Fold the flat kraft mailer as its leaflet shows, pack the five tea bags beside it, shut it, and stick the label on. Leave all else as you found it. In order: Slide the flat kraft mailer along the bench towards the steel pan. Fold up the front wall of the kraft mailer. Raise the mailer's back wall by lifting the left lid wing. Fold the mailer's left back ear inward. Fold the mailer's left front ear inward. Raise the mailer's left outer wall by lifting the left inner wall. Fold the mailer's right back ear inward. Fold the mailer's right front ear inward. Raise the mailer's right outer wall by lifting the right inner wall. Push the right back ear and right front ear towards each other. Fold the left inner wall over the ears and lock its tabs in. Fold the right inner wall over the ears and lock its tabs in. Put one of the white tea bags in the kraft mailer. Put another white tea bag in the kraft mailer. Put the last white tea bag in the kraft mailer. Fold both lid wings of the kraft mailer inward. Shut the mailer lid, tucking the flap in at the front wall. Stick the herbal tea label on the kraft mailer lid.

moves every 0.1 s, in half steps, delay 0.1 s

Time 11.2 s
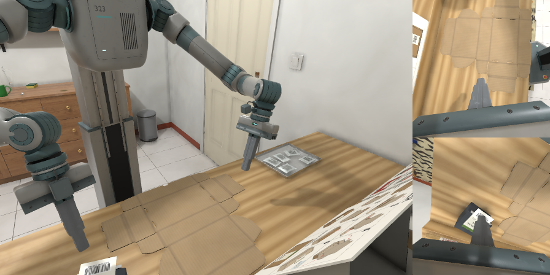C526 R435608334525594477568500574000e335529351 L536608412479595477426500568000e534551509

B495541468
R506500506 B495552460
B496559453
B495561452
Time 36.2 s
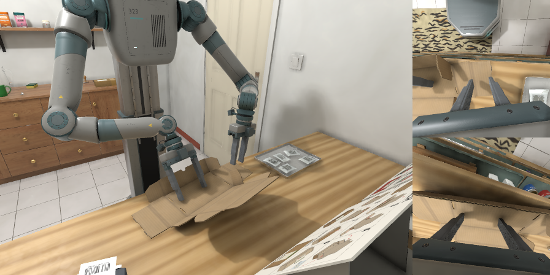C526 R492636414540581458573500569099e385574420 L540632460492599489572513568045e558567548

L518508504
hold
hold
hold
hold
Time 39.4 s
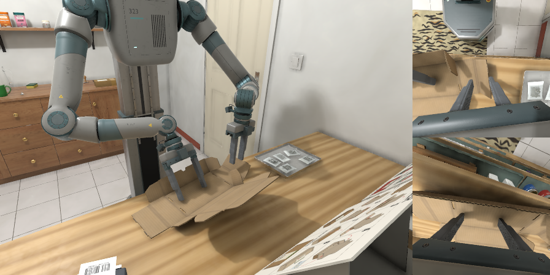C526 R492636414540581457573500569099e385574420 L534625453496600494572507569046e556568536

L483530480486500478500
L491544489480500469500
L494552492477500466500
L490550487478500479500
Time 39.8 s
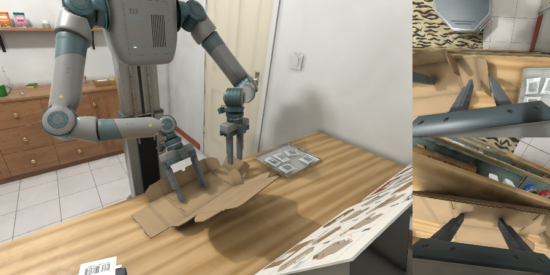C526 R492636414540581457573500568098e385574420 L534626453514598488572498569048e554570537

R501526499503500503500 L486544483484500493460
L480532480489502503460
L480522480490502507460
L481518485493500507485
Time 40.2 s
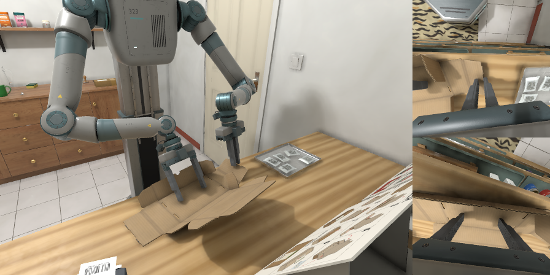C526 R492636413540581457573500568099e385574420 L534630452520597484572497569006e552572539

hold
R500526503
L503498497
L500478494
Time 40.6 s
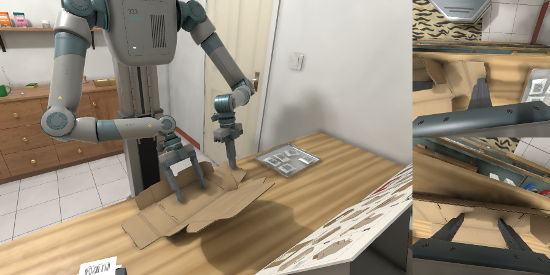C526 R492636413540581457573500568099e385575420 L532631451517597482572500569000e551572540

L496454490
L486438480
L477434472
L467442462
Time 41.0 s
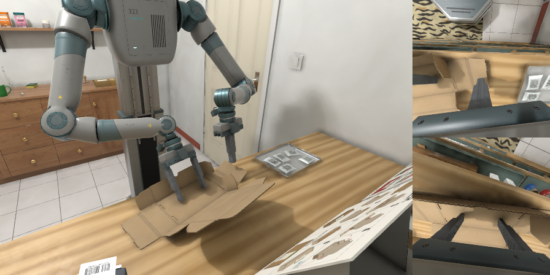C526 R492636413540581457573500568099e384575420 L530622449517597482572501569000e552571536

L458452454
L450468448
L448480447e472504440
L463492458
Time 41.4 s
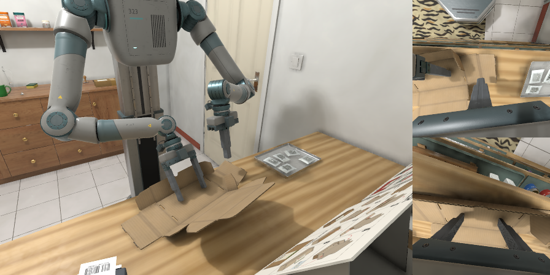C526 R492636413540581457573500568099e384575420 L523615443517597482572500569000e549571529

L483498478
L510504504
L530510524
L543518536
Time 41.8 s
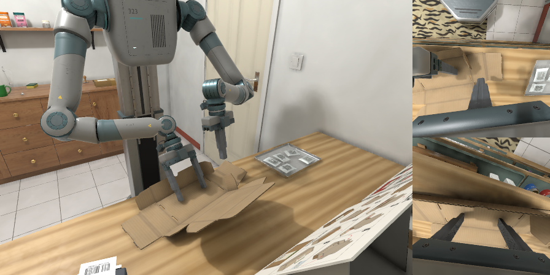C526 R492636413540581457573500568099e385574420 L521614441517597482572500569000e548571524

L546526539500502500535
L534522528
L521516515
hold
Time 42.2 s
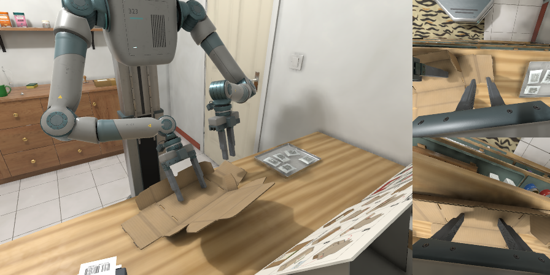C526 R492636413540581457573500568099e384574420 L527617446517597481573500569035e551571532

L504500499499500499500
L500466500487500487500
L497436503476500476500
L496438504476500476500
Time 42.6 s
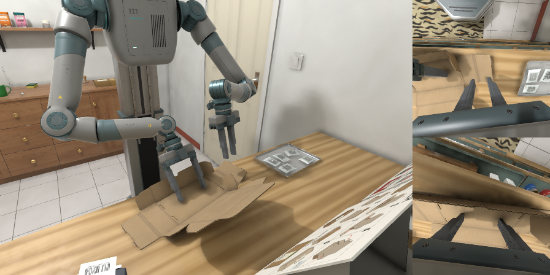C526 R492636413540581457573500568099e384574420 L527612447522595476573500569035e552570533

L497460503
hold
hold
hold
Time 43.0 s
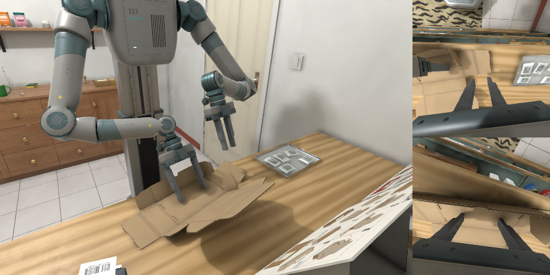C526 R492636413540581457573500568099e384574420 L526607448528591470573500569035e552571534

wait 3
L503506497
hold
hold
R497510500510498510500 L514520503512500517510
R493494493517494517500 L524536507522500532500
R478490468524494524500 L533546509530498546500
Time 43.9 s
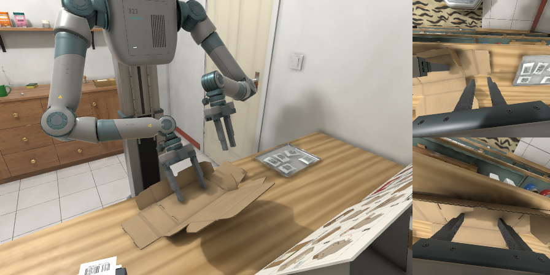C526 R492636413539582459573500569099e385573419 L527608448525593472573501569045e553570535

R465490441526496528500 L533550512532500548500
R460500438527498526500 L526548511527500543500
R464514451526500525500e499460458 L517550508522500535500
R474530469519500518500 L510552504514500522500e506498511
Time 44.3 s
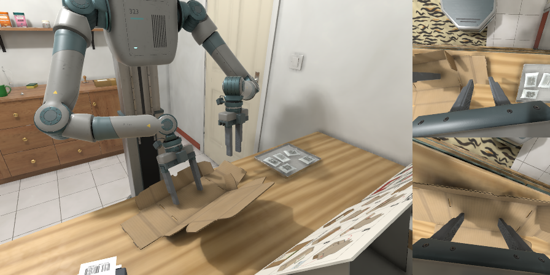C526 R487635405527592472571500570099e386567411 L532616450501599489571507570045e556568535

R487538485 L506556500
R496534493 L501558499
L500558497
L500558494
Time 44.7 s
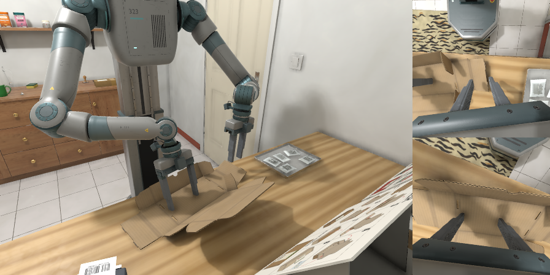C526 R484637403522595478571500570099e387565409 L532624451494600493571509570045e555569535

L500556492
L491536483
L481514473
L473494465
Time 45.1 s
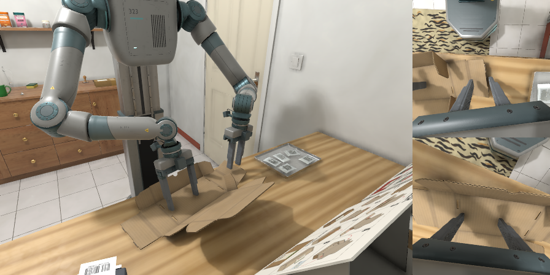C526 R484637403522595478571500570099e388565409 L531631450494600493571509570045e552571534

L470484462
L468478464
L473476468499500499500
L483492478493498487500
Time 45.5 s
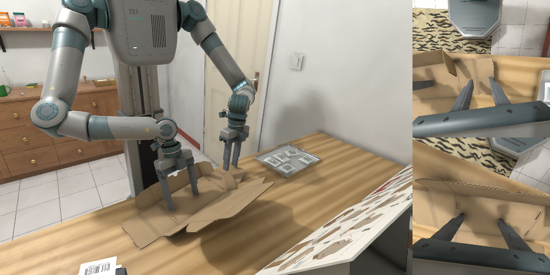C526 R484637403522595478571500570099e388565409 L526628445494600493571509570045e550571528

L494512489488498475500
L503530497484498465500
L506534500483498463500
L504526499485498472500
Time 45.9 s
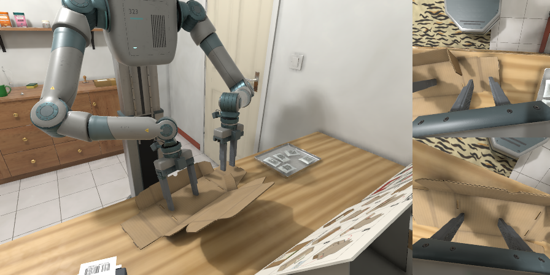C526 R484637403522595478571500570099e388565409 L525629444507599487571504570045e548573530

hold
hold
hold
hold
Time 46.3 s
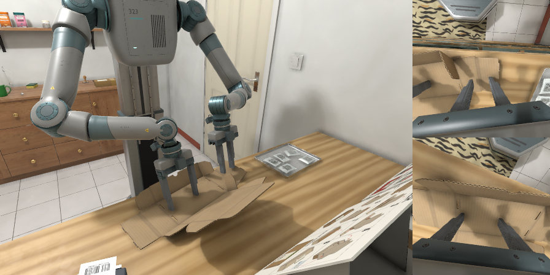C526 R484637403522595478571500570099e388565409 L525631444517597482571501571045e546575532

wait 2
L514492511509502514500
L527482526516502529500
L543484539519502538500
L547498543519502538500
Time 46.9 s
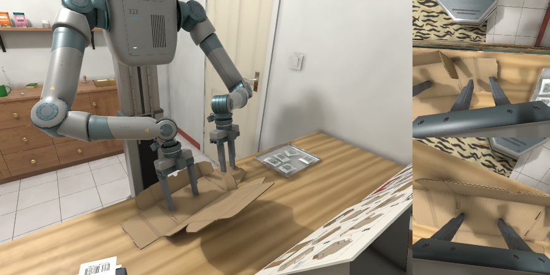C526 R484637403522595478571500570099e388565409 L528629446509599486571504570045e550572534

L536526532513502527500
L520546514507500515500e510494530
L504548499
L494534489
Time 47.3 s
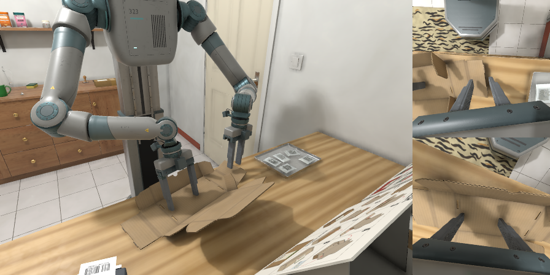C526 R484637403522595478571500570099e388565409 L533632452494600493571509570045e553570537

L487516482
L484502479
L484490476
L483482475499500499500
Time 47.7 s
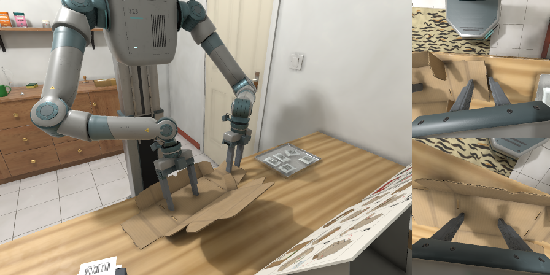C526 R484637403522595478571500570099e388565409 L531634450494600493570509570045e552571534

L480476472496500490500
L474476469491500483500
L474484469488500475500
L476496471487498473500
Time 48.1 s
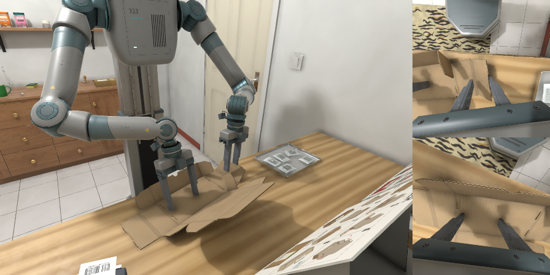C526 R484637403522595478571500570099e388565409 L528630446500600491571507570045e550571531

L483508480487498473500
L490516487487498476500
L497518494491500483500
L500514494496500490460
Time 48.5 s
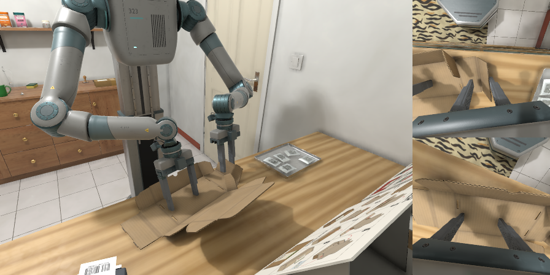C526 R484637403522595478571500570099e388565409 L525630444514598483571502571045e547574531

L500508494499500496460
L500506494499500499466
hold
hold
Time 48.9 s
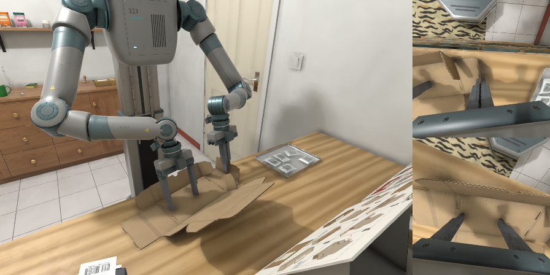C526 R484637403522595478571500570099e388565409 L525631444517597482571501571002e546574532

hold
L501502496
L498480493
L493456487
L484438479
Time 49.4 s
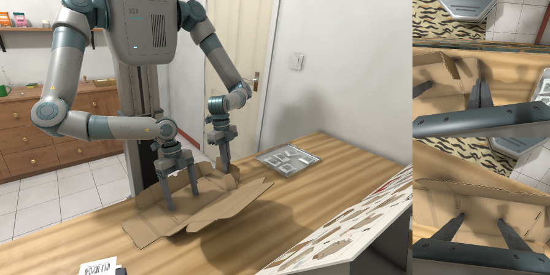C526 R484637403522595478571500570099e388565409 L525629444517597482571501571002e547574531

L476434471
L467442462e492492451
L461450454
L454464447
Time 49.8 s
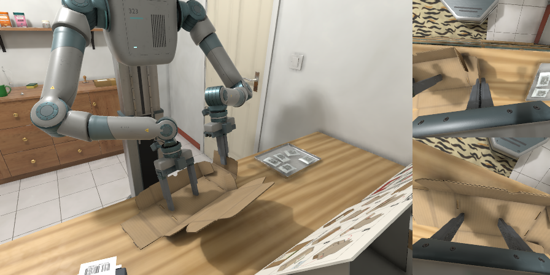C526 R484637403522595478571500570099e388565409 L520619439517597482571501571002e545573523

L451476444
L463486455
L480494475
L510498504
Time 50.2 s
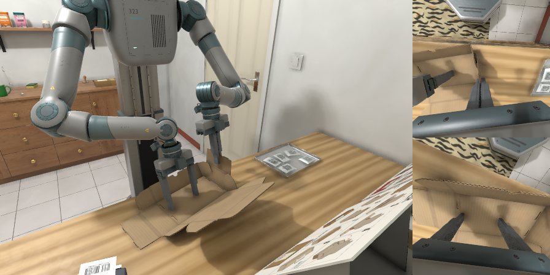C526 R484637403522595478571500570099e388565409 L513615432518597483571500571002e541572514

L534504531
L550518546
L552528547500500500500
L539526535
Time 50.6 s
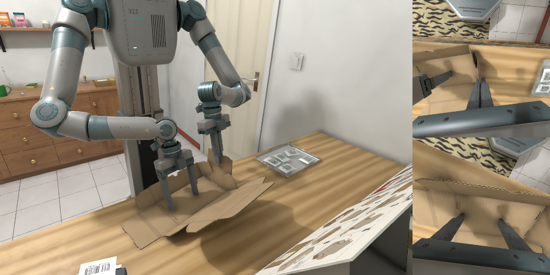C526 R484637403522595478571500570099e387565409 L518616437516597481571502570002e545573522

hold
hold
hold
hold
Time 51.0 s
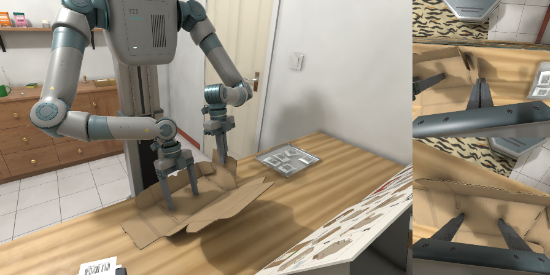C526 R484637403522595478571500570099e388565409 L521619440516597481571502570002e546573525

R493486502511502494500
R487442507525504488460
R482400507537506483460 L506500500
R477372500541506478460 L501502501
